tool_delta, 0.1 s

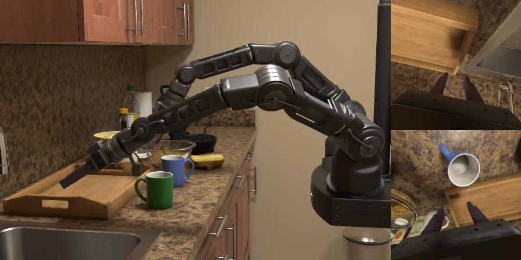R -148 315 1742, -44 90 9, -19 0 -98, 63. L -345 347 1355, -82 54 16, -19 0 -98, 44. Camera 455, 0 16 99, 100 1 0

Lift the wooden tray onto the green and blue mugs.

R477480533500486500481 L500500500
